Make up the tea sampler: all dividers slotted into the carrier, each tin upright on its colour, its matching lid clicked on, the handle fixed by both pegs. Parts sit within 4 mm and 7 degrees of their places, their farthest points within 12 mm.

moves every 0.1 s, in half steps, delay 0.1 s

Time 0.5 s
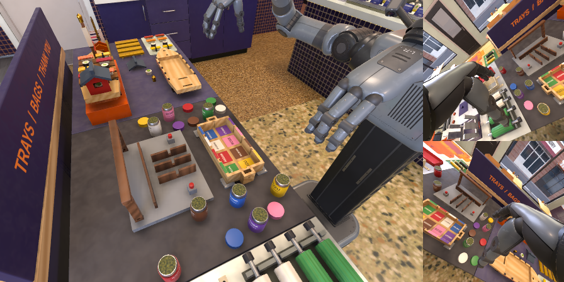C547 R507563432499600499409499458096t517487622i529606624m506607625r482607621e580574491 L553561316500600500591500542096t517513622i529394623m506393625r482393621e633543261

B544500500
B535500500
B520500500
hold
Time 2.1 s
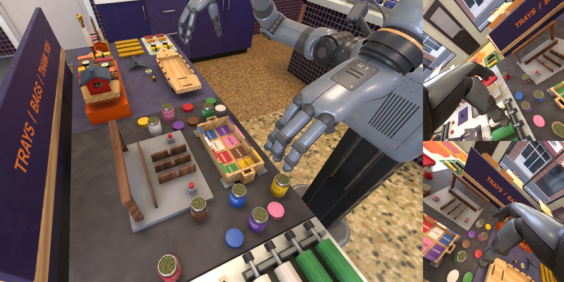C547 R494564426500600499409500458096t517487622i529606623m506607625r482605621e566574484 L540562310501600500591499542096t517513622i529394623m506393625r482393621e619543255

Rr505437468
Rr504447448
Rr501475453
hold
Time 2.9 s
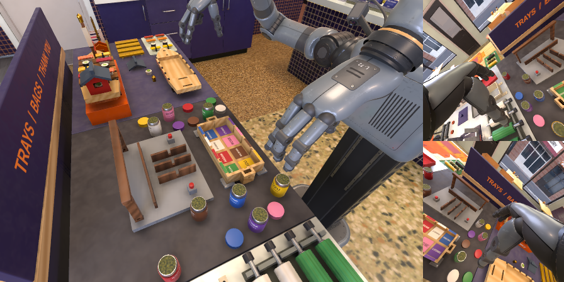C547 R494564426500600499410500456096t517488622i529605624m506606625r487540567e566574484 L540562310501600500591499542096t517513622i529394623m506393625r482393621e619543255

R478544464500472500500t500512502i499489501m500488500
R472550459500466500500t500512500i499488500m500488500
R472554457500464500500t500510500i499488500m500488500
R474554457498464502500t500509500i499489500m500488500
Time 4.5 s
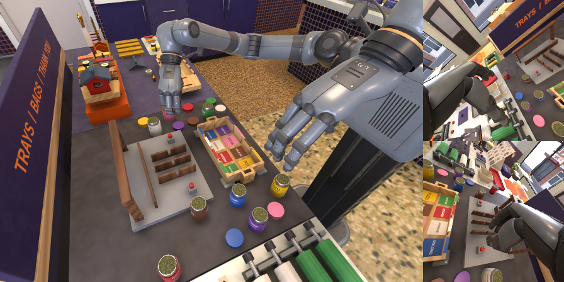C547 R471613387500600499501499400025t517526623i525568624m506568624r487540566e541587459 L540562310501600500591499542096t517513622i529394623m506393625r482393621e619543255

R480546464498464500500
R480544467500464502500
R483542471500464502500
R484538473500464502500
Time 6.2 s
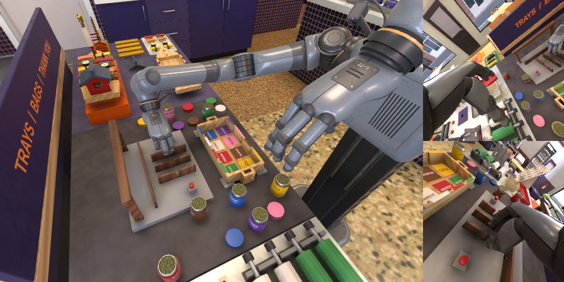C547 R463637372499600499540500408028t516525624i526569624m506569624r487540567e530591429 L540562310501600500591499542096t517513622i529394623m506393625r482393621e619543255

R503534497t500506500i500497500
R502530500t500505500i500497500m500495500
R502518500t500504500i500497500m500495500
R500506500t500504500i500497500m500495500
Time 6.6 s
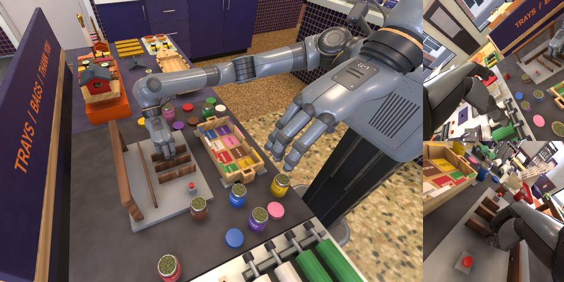C547 R463644372500600500540500408015t517532624i525565624m506562624r487540567e531593428 L540562310501600500591499542096t517513622i529394623m506393625r482393621e619543255

Rt500504500i500497500m500495500
Rt500505500i500497500m500495500
Rt500505500i500497500m500495500
Rt501500500i500496501m500499500
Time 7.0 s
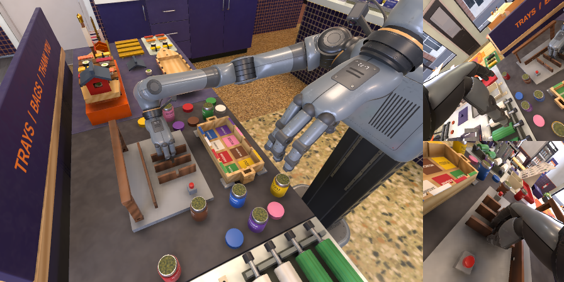C547 R463644372500600500540500408008t517536624i525562624m506558625r487540567e531593427 L540562310501600500591499542096t517513622i529394623m506393625r482393621e619543255

Rt500500499i500496500m500500499
Ri500495500
Ri499494500
hold
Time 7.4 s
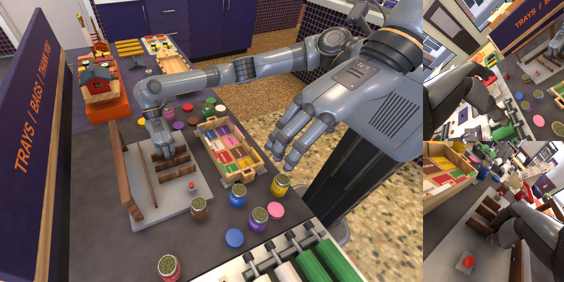C547 R463644372500600500540500408006t517535623i524557625m506558624r487540567e531593427 L540562310501600500591499542096t517513622i529394623m506393625r482393621e619543255

R502496500t501504499i500498499m500499499
R502482500t502513496i500495497m500495498r500500498
R503464503t502521492i499491495m500491496r500500497
R517448511t502522491i499489495m500490495
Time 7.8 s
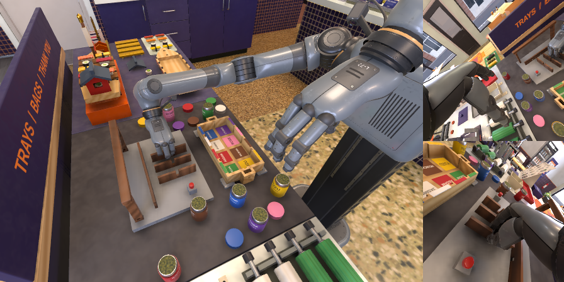C547 R463641372500600500540500408003t517537623i524556624m506557624r487540566e531592429 L540562310501600500591499542096t517513622i529394623m506393625r482393621e619543255

R538442522r500500497
R563448535t503521491i499489495m500489495r500500497e526504589
R582458545t503521491i499488495
R591468549r500500497
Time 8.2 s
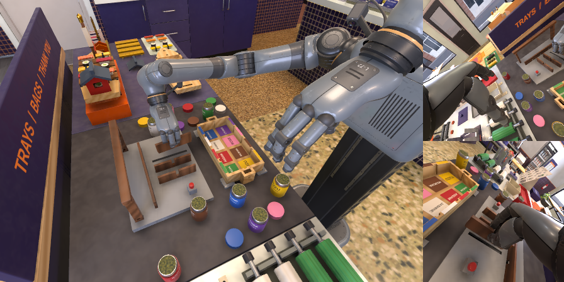C547 R476629378499600500540500408001t517538622i524555624m506556624r487540562e536593447 L540562310501600500591499542096t517513622i529394623m506393625r482393621e619543255

R593476549502498500500
R595484549
R595490549r500501498
R591500549e567478579
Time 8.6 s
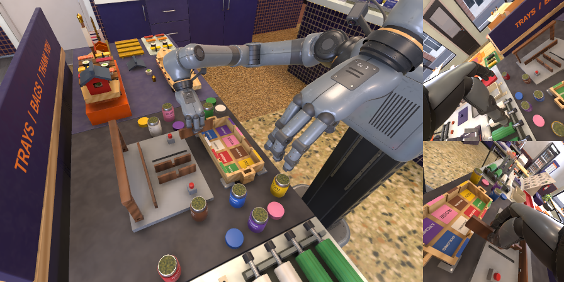C547 R496625389499600501540501408001t517538622i524555624m506556624r487541559e550592467 L540562310501600500591499542096t517513622i529394623m506393625r482393621e619543255

R584508545
R560520532r500501498
R533528517
R514524507
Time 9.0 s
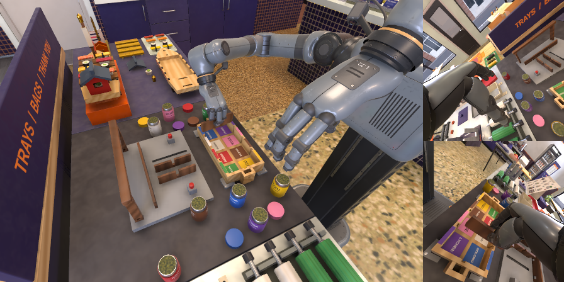C547 R510629397499600500540501408001t517538622i524555624m506556624r487542557e561590478 L540561311501600500591499542096t517513622i529394623m506393625r482393621e619543255

R505514503
hold
hold
hold
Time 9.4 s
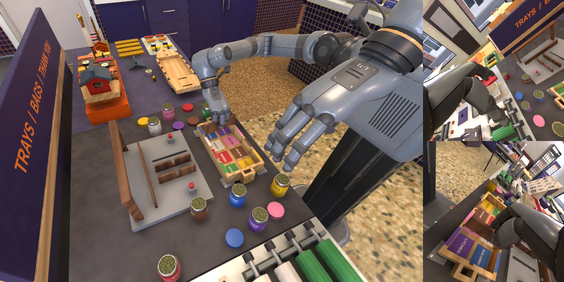C547 R511631397500600500540500408001t517538622i524555624m506556624r487542556e562590478 L540562310501600500591499542096t517513622i529394623m506393625r482393621e619543255

hold
R500500500
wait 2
R502506502493504504500
R505512503485506507500
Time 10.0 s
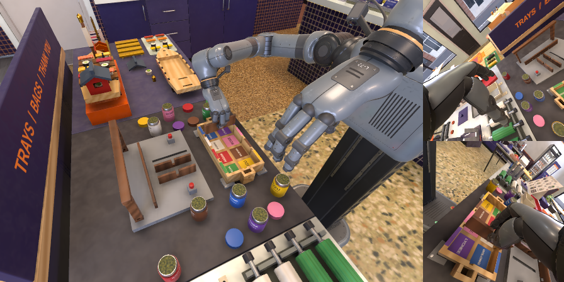C547 R511631397499600500540500408001t517539622i524555624m506556624r487542556e563591479 L540562310501600500591499542096t517513622i529394623m506393625r482393621e619543255

R505512503487504505500
R502506502
R500508500500500500500t502521492m500489494r500501500
R500510500
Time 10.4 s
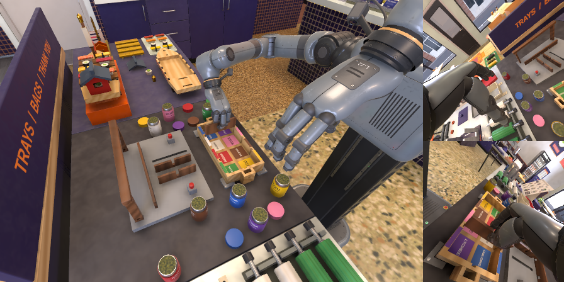C547 R511633398497600493538494408001t517538622i524555624m506556624r486542556e567592481 L540562311501600500591499542096t517513622i529394623m506393625r482393621e619543255

R500508500
R500508500
hold
hold
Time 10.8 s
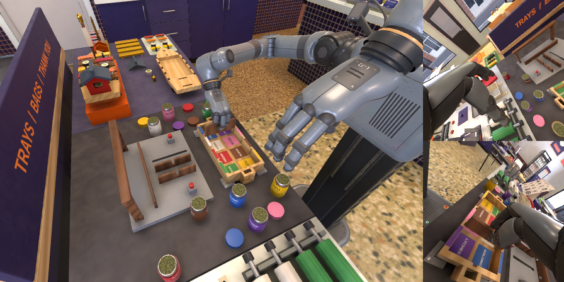C547 R511634398496600493538495408001t517539623i524555624m506556624r486543556e567593480 L540562310501600500591499542096t517513622i529394623m506393625r482393621e619543255

hold
hold
hold
R500512500t504531484i499484493m500484491
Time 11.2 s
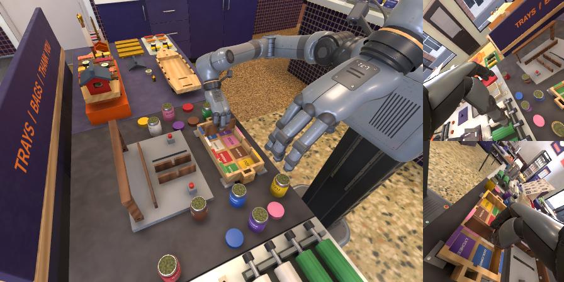C547 R511634398496600493538495408001t517539623i524555624m506556624r486543556e567593480 L540562310501600500591499542096t517513622i529394623m506393625r482393621e619543255

R500520500502500500500t504533482i499482492m500482490
R500526500t504534481m500482489
R500528500t504533482
R500530500i498481491
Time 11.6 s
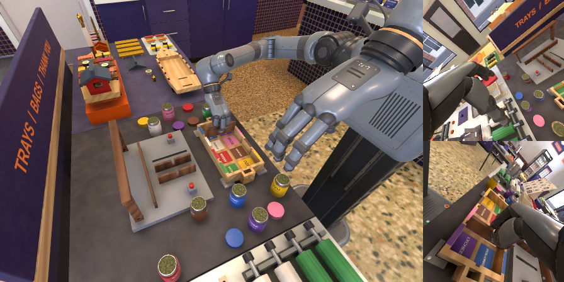C547 R511639397496600493538495408000t517540622i524555624m506556623r486543556e567594480 L540562310501600500591499542096t517513622i529394623m506393625r482393621e619543255

R500530500500500500500
R498526500
R500520500
R500512500
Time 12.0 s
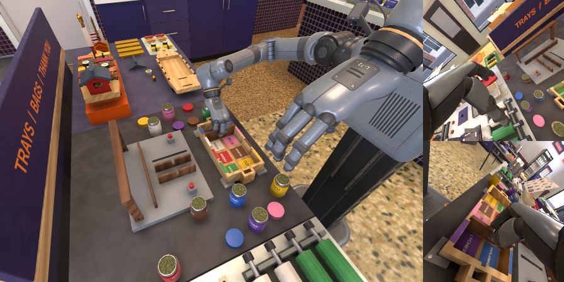C547 R511643397496600493538495408000t517540622i524555624m506556623r486543556e567596480 L540562310501600500591499542096t517513622i529394623m506393625r482393621e619543255

hold
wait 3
R500502500500500500500t502517493i499491496m500490495
R500500500t501500500i500499500m500499500
R500500500t500499500i500501500m500501500
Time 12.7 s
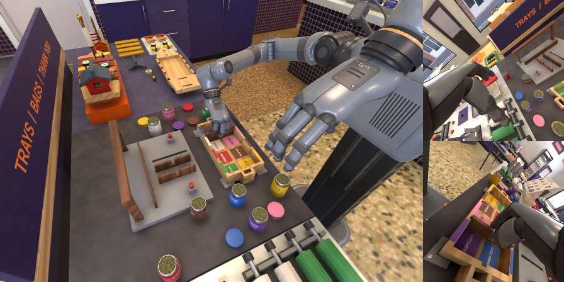C547 R511643397496600493538495408001t517538623i524555624m506556624r486543556e567596480 L540562310501600500591499542096t517513622i529394623m506393625r482393621e619543255

R500496500t500499500i500502500m500502500
R500480500t500499499i500502499m500502499
R497460497t500499500i500502500m500502500
R482454482t500491500i501509500m500509500r500499504
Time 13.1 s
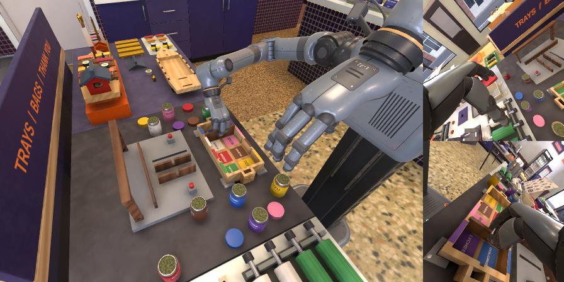C547 R510638397496600493538495408007t517535623i525558624m506559623r486543556e567595480 L540562311501600500591499542096t517513622i529394623m506393625r482393621e619543255

R459458464t500487501i501511501m500510501r500498506
R439472448502500498500t500490501r500497507
R425482437503500497500r500499506
R419488432504498499500
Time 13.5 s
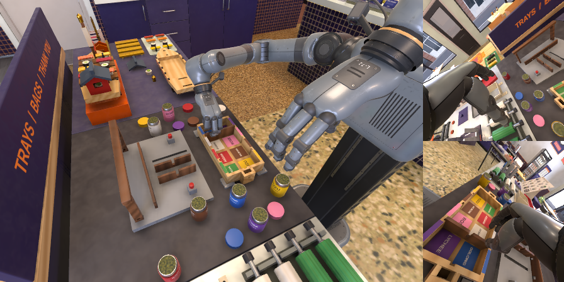C547 R496632385498600495538496408028t517524624i525569625m506569624r487540564e553596469 L540562310501600500591499542096t517513622i529394623m506393625r482393621e619543255

R421492429504498499500r500500503
R423496429503500497500
R421498431504500499500
R422506433504498499500
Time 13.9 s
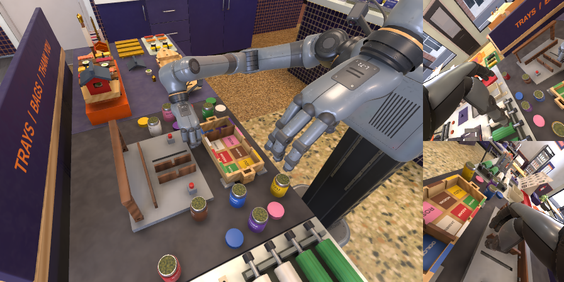C547 R481631371499600498539499408028t517524624i525569625m506569624r487540567e538596447 L540562310501600500591499542096t517513622i529394623m506393625r482393621e619543255

R429512438504498499500
R449520454
R469522472
R485518487
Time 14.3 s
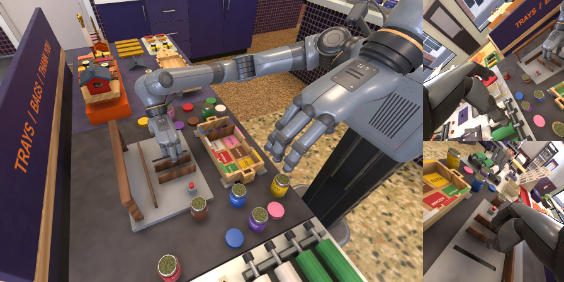C547 R469635360500600501540501409028t517524624i525569625m506569624r487540567e531592429 L540562310501600500591499542096t517513622i529394623m506393625r482393621e619543255

R493510495
R496506499
hold
hold
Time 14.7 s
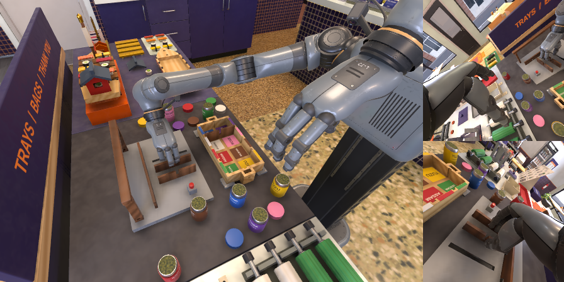C547 R468636360500600500540501408028t517524624i525569625m506569624r487540567e531592427 L540562310501600500591499542096t517513622i529394623m506393625r482393621e619543255

hold
hold
R502516500t500504500i500497500m500498500
R502532500t500506500i499494500m500496500
R500536500t500506500m500496500
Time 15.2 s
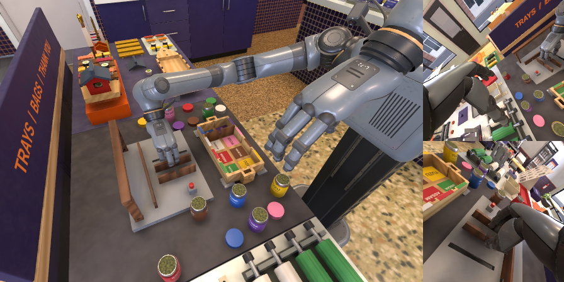C547 R469639360499600500540501408023t517527624i525566625m506567624r487540567e531594427 L540562310501600500591499542096t517513622i529394623m506393625r482393621e619543255

R500532500t500505500i499494500m500496501
R502520500t500505500i499494500m500496501
Rt500505500i499494500m500495500
R500498500t500505500i499494500m500494500
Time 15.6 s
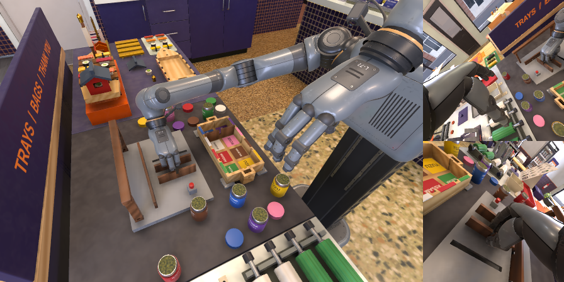C547 R469644360500600500540501408011t517533624i525559625m506562625r487540567e531595426 L540562310501600500591499542096t517513622i529394623m506393625r482393621e619543255

Rt500505500i499494500m500494500
Rt500505500i499494500m500494500
Rt500500499i500498499m500494499
Rt501506498i500494498m500497498
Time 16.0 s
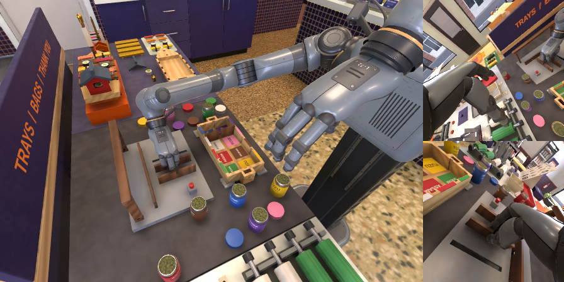C547 R469644360499600500540501408004t517535625i524555626m506556625r487540567e531595426 L540562310501600500591499542096t517513622i529394623m506393625r482393621e619543255

Rt502517494i499490496m500494496r500500498
Rt503527490i499487495m500491495r500500497
Rt503528488i499485494m500489495
R500496500m500489494r500500497
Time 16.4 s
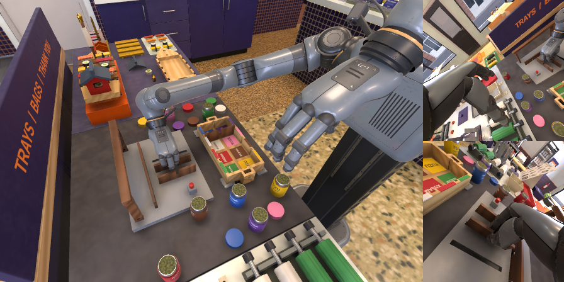C547 R469644360499600500540501408001t517537624i524554625m506555624r487540564e531595426 L540562310501600500591499542096t517513622i529394623m506393625r482393621e619543255

R500482500i499484493r500500497
R502464502t503525489
R520448508r500500497
R541442520e510496561
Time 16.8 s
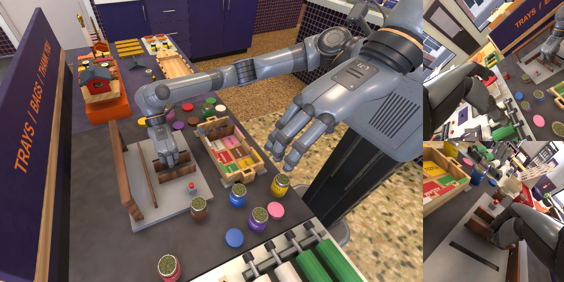C547 R470637360499600500540501408000t517538623i524554625m506555624r487540561e531594429 L540562310501600500591499542096t517513622i529394623m506393625r482393621e619543255

R564448531
R582458539r500501498
R593470543
R598478544
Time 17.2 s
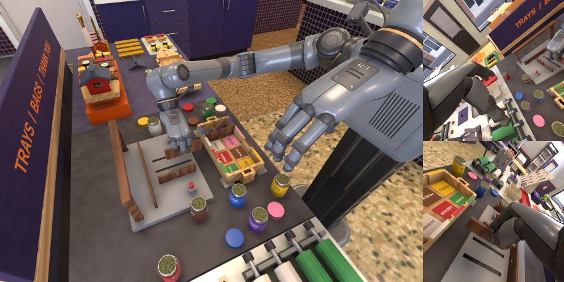C547 R487627368499600500540500408000t517538623i524554625m506555624r487541558e538595449 L540562310501600500591499542096t517513622i529394623m506393625r482393621e619543255

R598484544r500501498
R598488544
R595498542e556484576
R588510538
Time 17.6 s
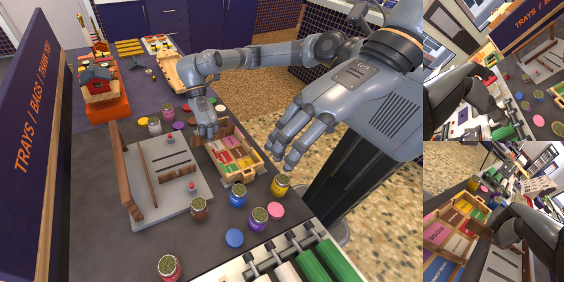C547 R505625377499600500540500408000t517538623i524554625m506555624r487542557e550594467 L540562310501600500591499542096t517513622i529394623m506393625r482393621e619543255

R561522527
R534528515
R516524507
R507514503502500498500
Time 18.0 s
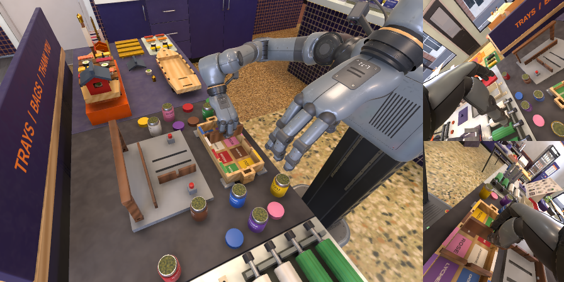C547 R518630382500600499540499408000t517538623i524554625m506555624r487542556e557594474 L540562310501600500591499542096t517513622i529394623m506393625r482393621e619543255

hold
hold
hold
hold
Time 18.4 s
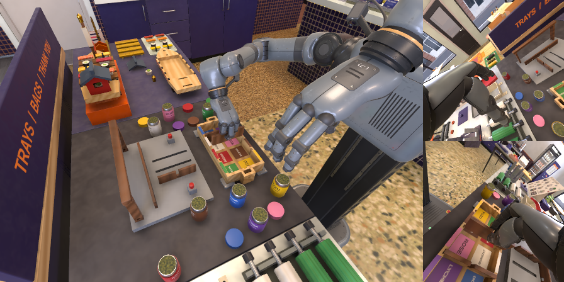C547 R518630382501600500540500408000t517538623i524554625m506555624r487542556e557594474 L540562310501600500591499542096t517513622i529394623m506393625r482393621e619543255

hold
R502506500496502499500
R504510499493504495500
R502510502495504497500
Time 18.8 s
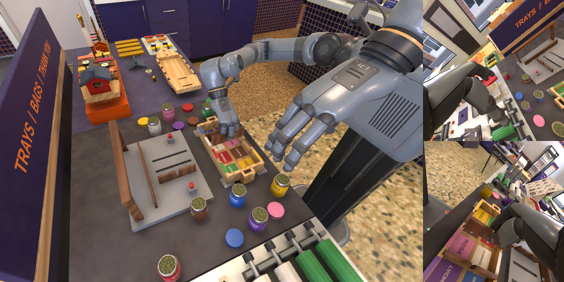C547 R518632382503600497538496408000t517538623i524554625m506555624r487542556e558595474 L540562310501600500591499542096t517513622i529394623m506393625r482393621e619543255

R500506500
R500508500
R500510500
R500510500
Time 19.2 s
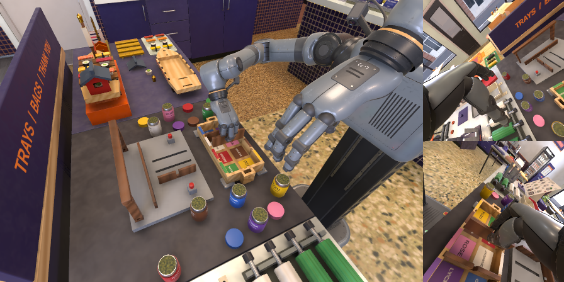C547 R518633382502600497538496407000t517538623i524554625m506555624r487542556e559595474 L540562310501600500591499542096t517513622i529394623m506393625r482393621e619543255

R500508500
hold
hold
hold
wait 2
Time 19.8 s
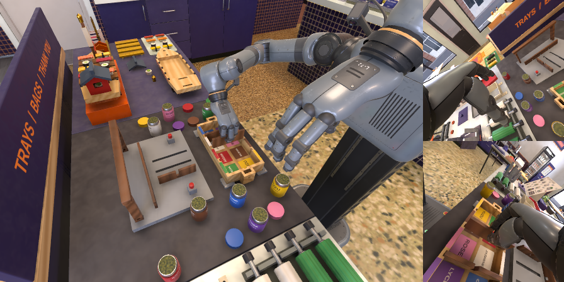C547 R518634382502600497538496407000t517538623i524554625m506555624r487542556e559596474 L540562310501600500591499542096t517513622i529394623m506393625r482393621e619543255

R500510500t506535482i498479490m500485492r500501500
R500520500498500498500t506537480i498477489m500483491
R500526502t506538479
R500530502i498477488m500483490
R500532500
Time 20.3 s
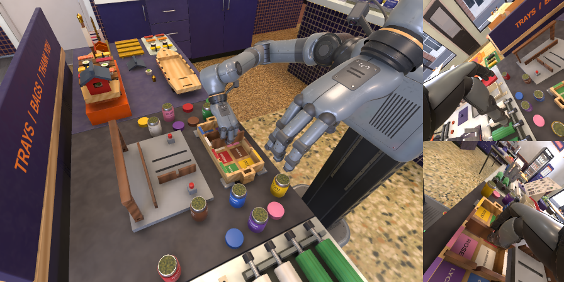C547 R518638382503600496538495407000t516539623i524554625m506555624r486543556e560597474 L540562310501600500591499542096t517513622i529394623m506393625r482393621e619543255

R500530500
R500526500
R500522500
R500514500
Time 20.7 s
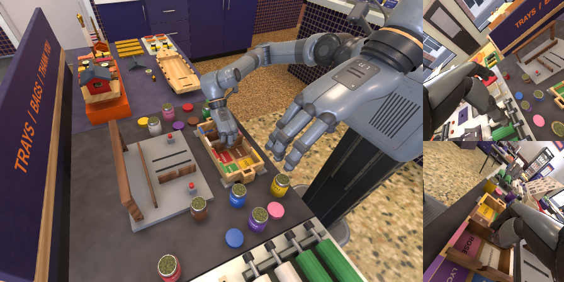C547 R518643382503600495538495407000t516539623i524553625m506554624r486543556e561599474 L540562310501600500591499542096t517513622i529394623m506393625r482393621e619543255

hold
hold
hold
hold
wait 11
